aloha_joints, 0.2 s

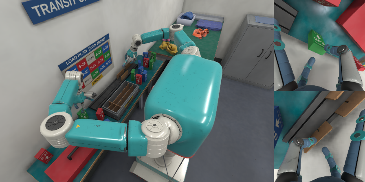R joints 67 76 -68 101 -99 62 -138, 535 -364 75, 36 9 -93, 93 -1 36, 22, tips 0 -18 123, 96 0 109, 0 18 123, -92 0 112. L joints 85 46 -75 87 -96 97 -131, 520 225 106, 4 23 -97, -99 15 0, 33, tips 0 23 124, 96 0 108, 0 -23 123, -90 0 114. Torso joints 428. Base. Camera -2 472 744, 33 -60 -73, -88 -47 -2
[1.492, 0.810, -1.312, 1.523, -1.673, 1.694, -2.287, 0.26, 0.000, 0.023, 0.124, 0.096, 0.000, 0.108, 0.000, -0.023, 0.123, -0.090, 0.000, 0.114, 1.165, 1.328, -1.190, 1.762, -1.733, 1.087, -2.404, 0.17, 0.000, -0.018, 0.123, 0.096, 0.000, 0.109, 0.000, 0.018, 0.123, -0.092, 0.000, 0.112, 0.428, 0.000, 0.000, 0.000]

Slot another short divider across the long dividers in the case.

[1.492, 0.809, -1.312, 1.522, -1.673, 1.694, -2.288, 0.26, 0.000, 0.023, 0.124, 0.095, 0.000, 0.108, 0.000, -0.023, 0.123, -0.094, 0.000, 0.110, 1.155, 1.323, -1.194, 1.755, -1.740, 1.077, -2.406, 0.12, 0.000, -0.013, 0.123, 0.096, 0.000, 0.109, 0.000, 0.013, 0.123, -0.096, 0.000, 0.108, 0.428, 0.000, 0.000, 0.000]
